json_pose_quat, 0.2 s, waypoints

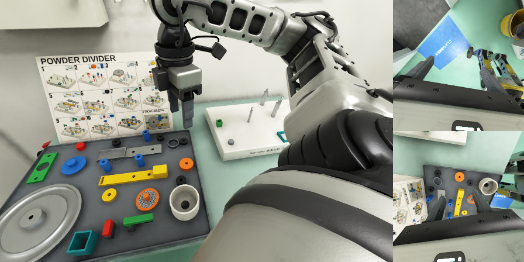R 329 -255 206, 0 0 -100, -96 29 0, 62. L 215 440 197, 0 0 -100, 0 -100 0, 110. Base. Head -47 42. Camera 97 -61 422, 51 -55 -67, -73 -68 0
{"right": {"position": [0.329, -0.255, 0.206], "rotation": [0.001, 0.598, -0.802, 0.000], "gripper": 0.062}, "left": {"position": [0.215, 0.440, 0.197], "rotation": [0.001, -1.000, 0.000, 0.000], "gripper": 0.110}, "base": [0.000, 0.000, 0.000], "head": [-0.823, 0.732]}

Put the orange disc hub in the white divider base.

{"right": {"position": [0.325, -0.256, 0.151], "rotation": [0.001, 0.562, -0.827, 0.000]}, "left": {"position": [0.215, 0.440, 0.198]}}
